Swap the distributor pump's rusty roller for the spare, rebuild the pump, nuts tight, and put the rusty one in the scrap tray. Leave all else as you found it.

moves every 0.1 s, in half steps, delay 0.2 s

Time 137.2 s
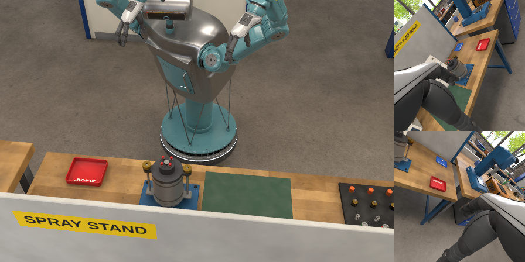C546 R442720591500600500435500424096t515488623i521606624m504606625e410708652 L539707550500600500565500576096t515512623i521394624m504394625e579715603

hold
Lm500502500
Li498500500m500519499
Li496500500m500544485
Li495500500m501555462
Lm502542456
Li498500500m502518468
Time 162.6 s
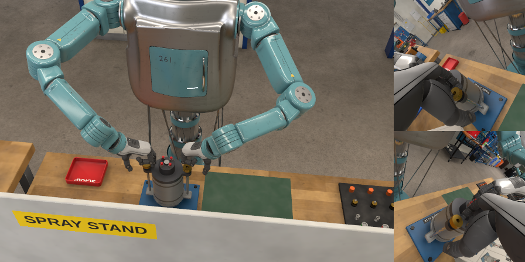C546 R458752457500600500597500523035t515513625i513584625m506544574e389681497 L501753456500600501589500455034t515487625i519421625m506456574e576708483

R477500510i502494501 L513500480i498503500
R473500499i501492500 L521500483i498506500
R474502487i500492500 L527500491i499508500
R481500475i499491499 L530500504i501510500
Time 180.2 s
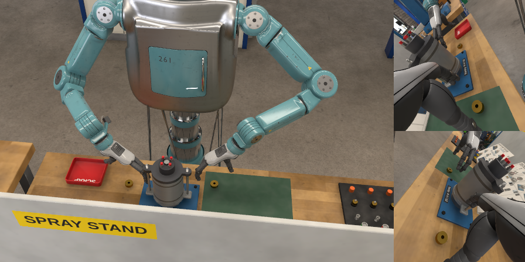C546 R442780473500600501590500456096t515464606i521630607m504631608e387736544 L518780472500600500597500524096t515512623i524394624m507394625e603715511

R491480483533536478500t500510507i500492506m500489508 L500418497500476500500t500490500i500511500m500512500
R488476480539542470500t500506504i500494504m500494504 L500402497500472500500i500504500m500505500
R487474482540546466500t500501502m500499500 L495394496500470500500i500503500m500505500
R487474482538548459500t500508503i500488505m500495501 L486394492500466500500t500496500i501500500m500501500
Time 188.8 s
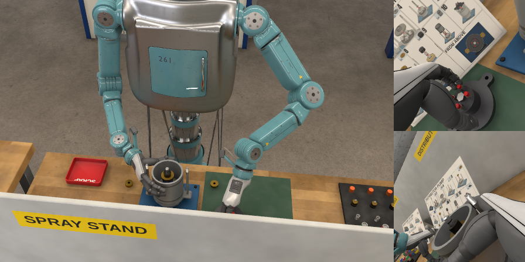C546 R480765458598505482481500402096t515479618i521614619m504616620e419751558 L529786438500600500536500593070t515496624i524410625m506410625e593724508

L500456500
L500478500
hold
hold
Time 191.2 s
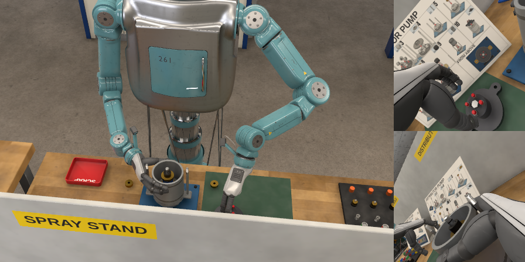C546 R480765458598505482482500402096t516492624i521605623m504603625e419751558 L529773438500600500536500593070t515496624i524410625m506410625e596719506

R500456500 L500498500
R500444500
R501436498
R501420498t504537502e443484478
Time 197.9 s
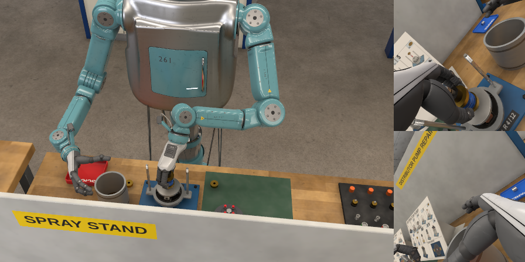C546 R424762456596504473473500404096t515479618i521615619m504615620e403747560 L479768458500600500536500593039t516481624i524426625m506427625e560730494

Li500505500m500504500
Lt499500500i500501500m501500500
L500500500t500493499i499503499m500502499
Lt501484496i499506498m500506497
Lt502479494i499510497m499509496
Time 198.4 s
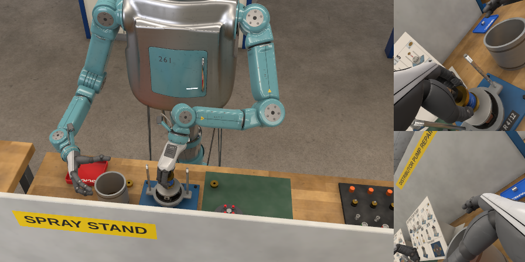C546 R424762456596504473473500404096t515479618i521615619m504615620e403747560 L479768458500600500536500593033t515478625i524431626m507430625e560730494

Lm500509497
Ri499499501m500494501 Lt501480495i499511498m500510498
Rt500503502i498496503m500470500
Rt500506504i496493504m501440481 Lm499510497
Rt500508505i495492504m502439459 Li498510497
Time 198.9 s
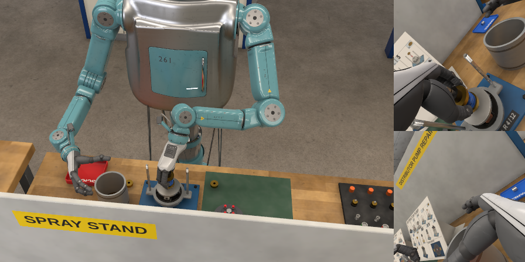C546 R424762456596504473473500404096t515479618i521615619m504614620e403747560 L479768458500600500536500593029t516475624i524432625m507431625e560730494

Rt500507504m502461456
Rt500504502
hold
hold
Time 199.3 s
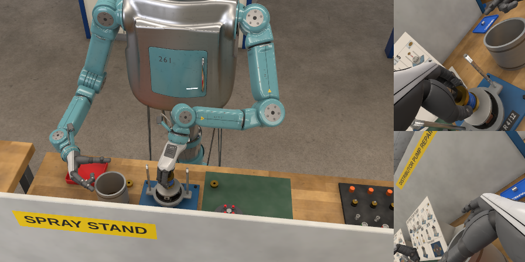C546 R424762456596504473473500404076t515486622i516607623m506547584e403747560 L479768458500600500536500593029t515476624i524432625m506432625e560730494

L500486500
L500472500
L498452499
L500440500e493478477
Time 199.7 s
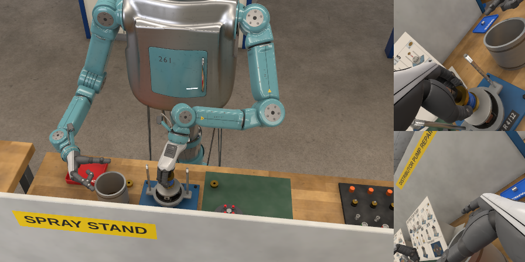C546 R424762456596504473473500404072t515488623i515606624m506544574e403747560 L479768458500600500536500593029t515476624i524432625m506432625e560730494

L500434500e490474474
L500436503e489476478
L504448514
R500498500 L510468529
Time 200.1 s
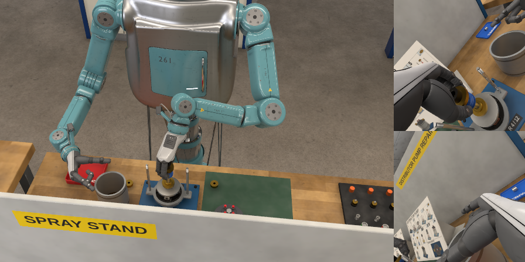C546 R424762456596504473473500404072t515488623i515606624m506544574e403747560 L479756458500600500536500593029t515476624i524432625m506432625e559726490

R500488500 L518514548
R503476500500500503500t500507502i500492502e481494511 L528554561
R517462501503494512500t500513502i500486502 L544572560
R536452500507488526500t500515501i500484501 L558572549
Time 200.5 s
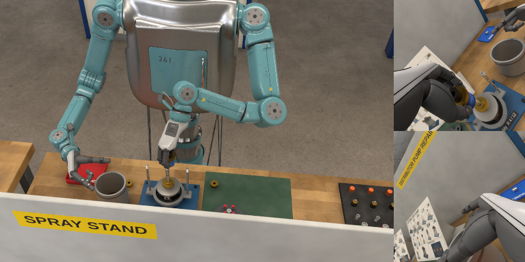C546 R424761456596504473473500404072t515488623i515606624m506544574e403747560 L481750464500600500536500593029t515476624i524432625m506432625e560726490

R558458498510480546500t500511500i500488500 L577562525501500498500e586502543
R575468499510472559500t500508499i500489500 L591550501e598480537
R584474498507470565500t500510500i500488500e436452439 L599538484e601466537
R587476500505470568500t500512500i500488500e468466421 L601530476e598456537
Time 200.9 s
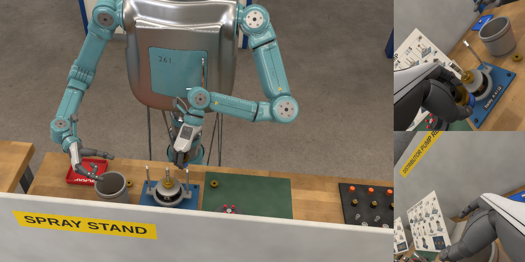C546 R432753456595524482481500402048t515503625i515589625m506544574e391741561 L493765474500600500536500593029t515476624i524432625m506432625e575730500

R587476500501470567500t500512500i500488500 L602528474t503480494e591450537
R585478499496472569500t500510500i500489500 L604528473e581446539
R588478498492472568500t500509500i500495500 L602528474e571444539
R590478500489470568500t500499500 L604528473e563442537
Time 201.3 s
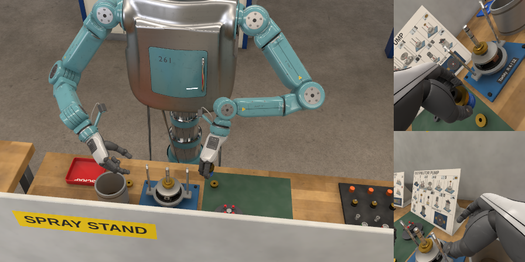C546 R450750457574567503504500400029t515515625i515575625m506544574e383733545 L515773469500600500536500593029t515476624i524432625m506432625e596722508

R591480501486470566500t501508498i501488497m500500499 L604528473e552444534
R587482503483470563500t500502500i500498500m499500500 L601528473e543448529
R576496504482474555500t500504500 L598528473
R559512503485480542500t500506499i500497499m499500500 L591530475
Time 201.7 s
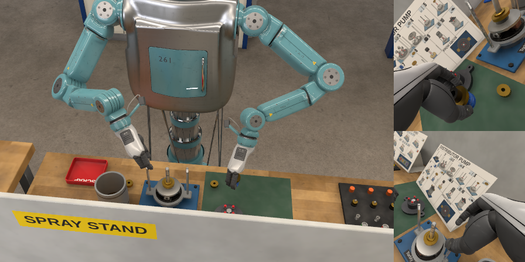C546 R467746457532594508526500403019t515521624i515567625m506543574e394730521 L537779463500600500536499593029t516475624i524432625m506432625e610710516

R533522503491490524500t501518495i502483494m500500497 L564536484
R510524503497496508500t500501500i500502500m501500500 L533542493t501480494
R502516501i499508502 L512536497
Rm500500502 L503526500t500485496i499508498m500507497
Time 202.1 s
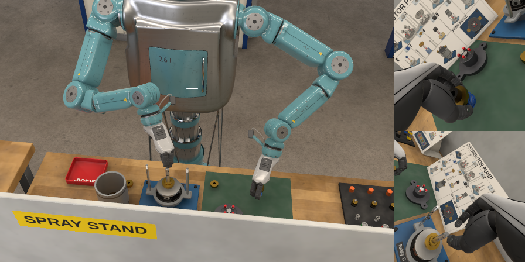C546 R479748457500600500539500408005t516531623i516559623m506543573e407726509 L556786459500600501536499593029t516475624i524432625m506432625e615703520

R500502500 L498512499t500495499i500503499m500502499
Lt500501500i500499500m500499500
L500498500i500499500m500499500
Lt501501500i500498500m500498500
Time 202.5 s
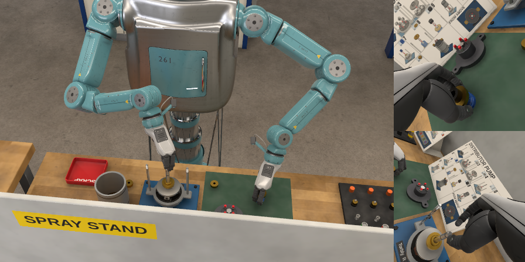C546 R479750457500600500540500408013t515527624i515566625m506543574e407727510 L557793458500600500536499593030t516476624i524431625m506431625e613706521

Lt500502500i500498500m500498500
Lt500505500i500494500m500494500
Lt499509500i500491500m500491500
hold
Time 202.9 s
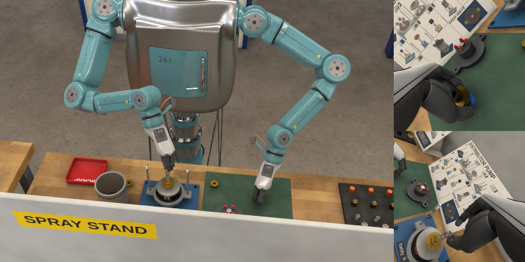C546 R479750457500600500540500408013t515527624i515567625m506543574e407727510 L557792458500600500536500593034t516478624i524429625m506429625e613706521

hold
hold
hold
hold
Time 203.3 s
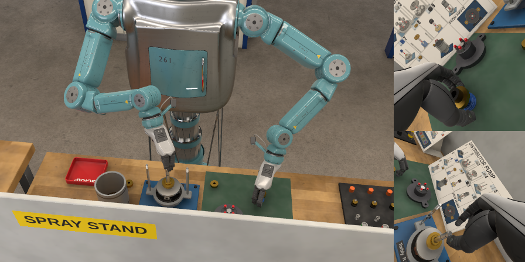C546 R479750457500600500540500408013t515527624i515567625m506543574e407727510 L557792458500600500536499593051t515487624i524420625m506420625e613706521

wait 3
L500498500
L500488500
L500472500
L500450500
L500436500
L498444499
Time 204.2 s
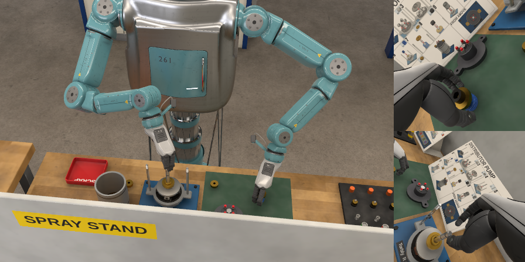C546 R479750457500600500540500408013t515527624i515567625m506543574e407727510 L557791458500600500536499593052t515487624i524420625m506420625e614704521

L498462499
L500480500
hold
hold
